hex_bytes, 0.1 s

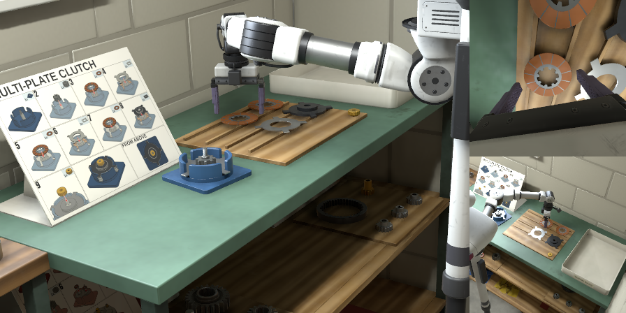R -22 602 2001, 0 100 0, 98 0 -18, 110. Base. Camera 649, -2 35 94, 100 6 0

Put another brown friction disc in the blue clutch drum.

800809842800800800006800800800
